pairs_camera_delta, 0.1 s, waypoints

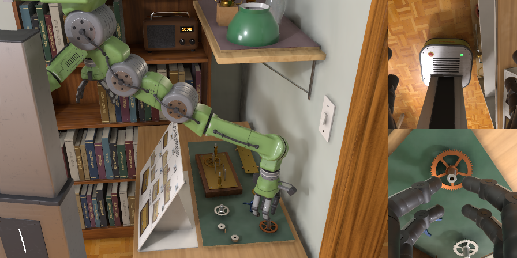R 235 273 1348, 0 87 50, -55 41 -72, 21, tips 19 -19 147, 18 19 147, -18 18 146, -18 -18 146. L -397 -124 1679, 0 87 49, 99 6 -10, 126, tips 18 74 147, 18 -74 147, -18 -74 147, -18 74 147. Base. Camera 983, 0 -87 -50

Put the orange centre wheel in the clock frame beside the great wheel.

R: position x=+0 y=+1 z=+2 rotation rx=+0.1 ry=+0.0 rz=-0.3 grip=-1 index index_x=+0 index_y=+0 index_z=+0 middle middle_x=+0 middle_y=-1 middle_z=+0 ring ring_x=+0 ring_y=+1 ring_z=+0 | L: position x=+1 y=+0 z=+0 rotation rx=+0.1 ry=+0.0 rz=+0.0 | base forward=+0 left=+0 turn_left=+0.0
